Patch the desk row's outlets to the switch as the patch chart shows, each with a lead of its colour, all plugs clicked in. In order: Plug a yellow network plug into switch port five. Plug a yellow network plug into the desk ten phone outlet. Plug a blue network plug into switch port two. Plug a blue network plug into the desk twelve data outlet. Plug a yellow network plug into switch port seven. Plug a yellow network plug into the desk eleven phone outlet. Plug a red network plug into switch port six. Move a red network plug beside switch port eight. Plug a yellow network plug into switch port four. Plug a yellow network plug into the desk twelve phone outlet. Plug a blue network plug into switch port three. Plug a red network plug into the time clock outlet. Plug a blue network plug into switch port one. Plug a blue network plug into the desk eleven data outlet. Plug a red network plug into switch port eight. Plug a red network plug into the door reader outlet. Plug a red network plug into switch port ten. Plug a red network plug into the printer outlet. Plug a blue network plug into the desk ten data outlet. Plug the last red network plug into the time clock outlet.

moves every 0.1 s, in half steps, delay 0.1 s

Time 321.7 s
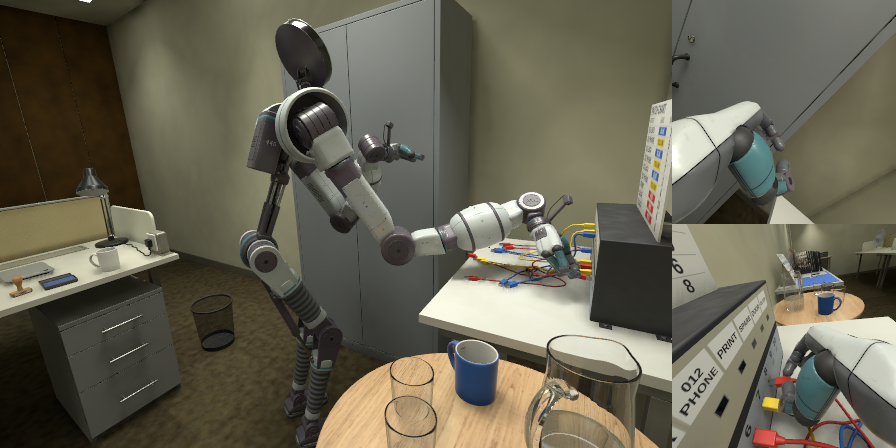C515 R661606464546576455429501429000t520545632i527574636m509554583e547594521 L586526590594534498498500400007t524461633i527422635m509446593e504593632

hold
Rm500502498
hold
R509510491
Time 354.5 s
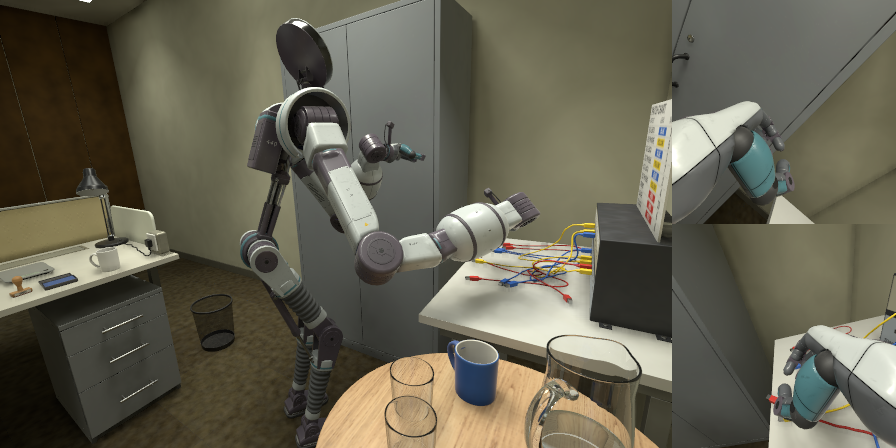C515 R626599535456569558576494565007t524538634i526578636m509554593e528579455 L587527589594534499499500400007t524461633i527422635m509446593e505593632

R500584503500486500500
R497570500
R498548499
R500526500
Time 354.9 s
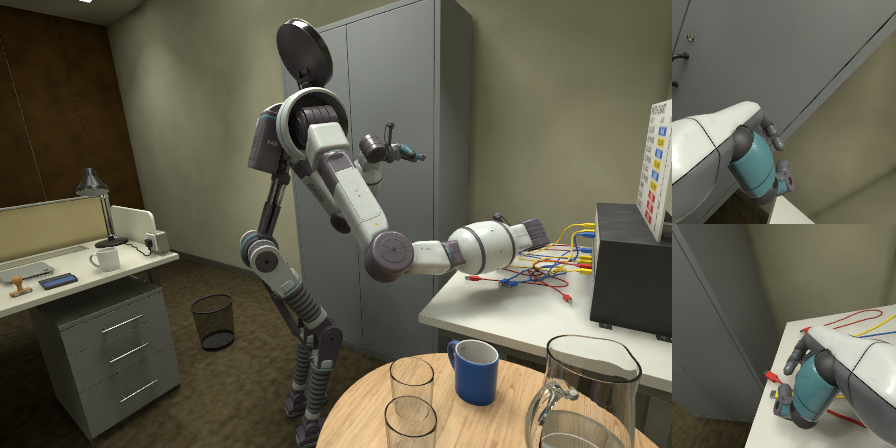C515 R626615535449568553568494573007t524538634i526578636m509554593e529582460 L587526589594534498498500400007t524461633i527422635m509446593e505592632

R500512500
hold
hold
hold
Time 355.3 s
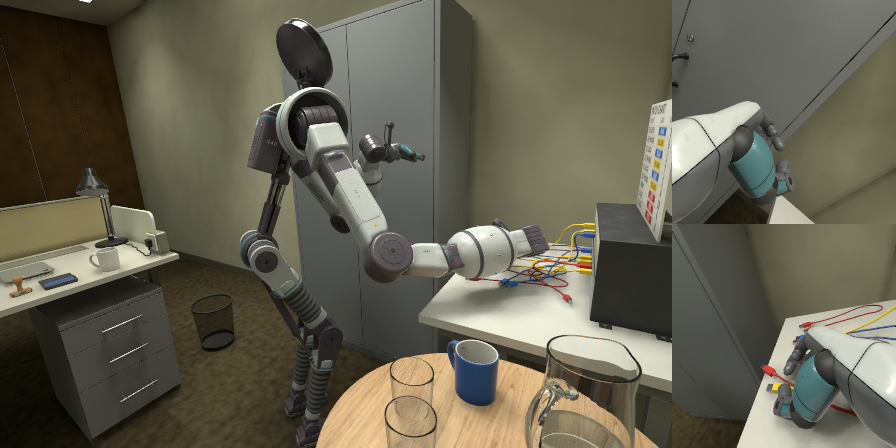C515 R626617535450569552568494573007t524538634i526578636m509554593e529582460 L587526589594534498498500400007t524461633i527422635m509446593e504593632

hold
hold
R493504500502510490500
R486506500505518479500t500501499
